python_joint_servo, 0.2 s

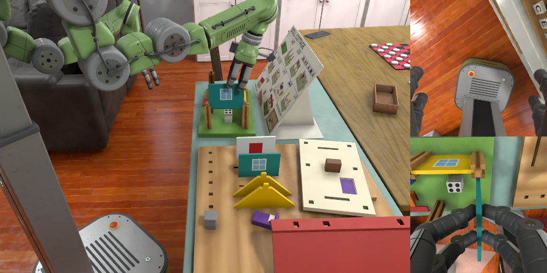R joints 14 9 77 16 119 161 -125, 514 -265 188, -22 23 -95, -74 -67 1, 0, tips 19 -7 146, 18 9 146, -18 8 146, -18 -8 146. L joints -13 -38 76 74 121 147 -126, 400 124 127, 0 0 -100, 17 -98 0, 126, tips 18 74 147, 18 -74 147, -18 -74 147, -18 74 147. Torso joints 704. Base. Camera -244 -920 679, 56 60 -57, 71 -70 -4
right.servo_j([0.250, 0.154, 1.349, 0.282, 2.081, 2.812, -2.174])
right.gripper.move(0.000)
right.move_thumb(0.019, -0.007, 0.146)
right.move_index(0.018, 0.009, 0.146)
right.move_middle(-0.018, 0.008, 0.146)
right.move_ring(-0.018, -0.008, 0.146)
left.servo_j([-0.224, -0.655, 1.327, 1.285, 2.113, 2.560, -2.203])
left.gripper.move(0.126)
left.move_thumb(0.018, 0.074, 0.147)
left.move_index(0.018, -0.074, 0.147)
left.move_middle(-0.018, -0.074, 0.147)
left.move_ring(-0.018, 0.074, 0.147)
torso.move(0.704)
base.move(0.000, 0.000, 0.000)

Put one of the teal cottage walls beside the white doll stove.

right.servo_j([0.251, 0.142, 1.309, 0.310, 2.152, 2.731, -2.106])
right.move_thumb(0.019, 0.010, 0.137)
right.move_index(0.018, -0.014, 0.134)
right.move_middle(-0.018, -0.017, 0.133)
right.move_ring(-0.018, 0.015, 0.133)
left.servo_j([-0.224, -0.660, 1.342, 1.280, 2.104, 2.571, -2.212])
torso.move(0.701)
